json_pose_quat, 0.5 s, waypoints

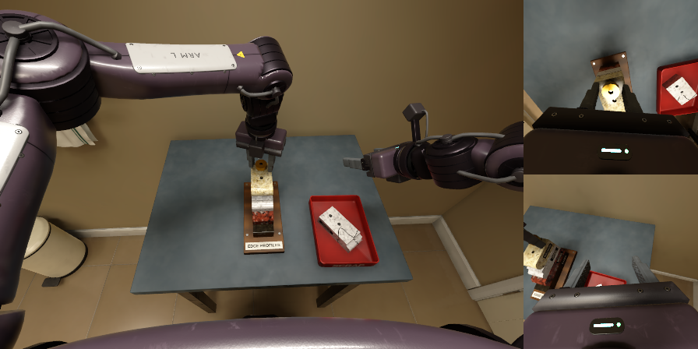R 487 -263 212, 67 23 -71, 31 -95 0, 78. L 523 -17 152, 0 0 -100, -32 -95 0, 42. Base. Head -2 53. Camera 130 -5 633, 60 -2 -80, -4 -100 0
{"right": {"position": [0.487, -0.263, 0.212], "rotation": [0.063, -0.912, -0.146, -0.379], "gripper": 0.078}, "left": {"position": [0.523, -0.017, 0.152], "rotation": [0.002, -0.986, 0.164, -0.001], "gripper": 0.042}, "base": [0.000, 0.000, 0.000], "head": [-0.036, 0.925]}

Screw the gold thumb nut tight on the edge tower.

{"left": {"position": [0.523, -0.017, 0.151], "rotation": [-0.002, -0.986, 0.165, -0.001], "gripper": 0.000}}
